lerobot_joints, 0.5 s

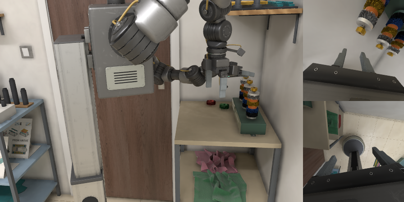R joints 134 0 -134 130 -32 12 -152, 377 -88 342, 0 0 -100, 0 -100 0, 110. L joints 34 28 -56 105 37 -55 45, 680 202 291, 96 0 -26, -8 95 -30, 42. Torso joints 928. Base. Camera -36 -998 670, 18 92 -35, 98 -20 -4
{"right_j1.pos": 134.0, "right_j2.pos": 0.4, "right_j3.pos": -133.6, "right_j4.pos": 130.1, "right_j5.pos": -32.4, "right_j6.pos": 12.4, "right_j7.pos": -151.8, "right_grip.pos": 100, "left_j1.pos": 33.7, "left_j2.pos": 27.8, "left_j3.pos": -55.7, "left_j4.pos": 104.8, "left_j5.pos": 36.6, "left_j6.pos": -54.6, "left_j7.pos": 44.8, "left_grip.pos": 38, "t1.pos": 927.7, "forward.pos": 0.0, "left.pos": 0.0, "turn_left.pos": 0.0}

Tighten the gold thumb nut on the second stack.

{"right_j1.pos": 134.0, "right_j2.pos": 0.3, "right_j3.pos": -133.6, "right_j4.pos": 130.0, "right_j5.pos": -32.4, "right_j6.pos": 12.5, "right_j7.pos": -151.8, "right_grip.pos": 100, "left_j1.pos": 33.2, "left_j2.pos": 13.9, "left_j3.pos": -36.2, "left_j4.pos": 105.4, "left_j5.pos": 32.9, "left_j6.pos": -85.1, "left_j7.pos": 68.7, "left_grip.pos": 38, "t1.pos": 927.7, "forward.pos": 0.0, "left.pos": 0.0, "turn_left.pos": 0.0}
